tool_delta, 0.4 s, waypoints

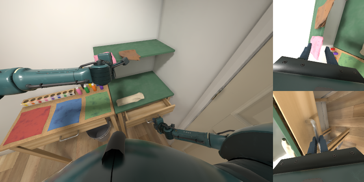R 148 716 365, -27 64 72, 23 77 -60, 12. L -136 238 452, -9 30 95, 11 95 -29, 46. Base. Head -10 45. Camera 1438, 0 71 71, 100 0 0

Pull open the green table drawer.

R498527468500500501489 L500500499 E500500
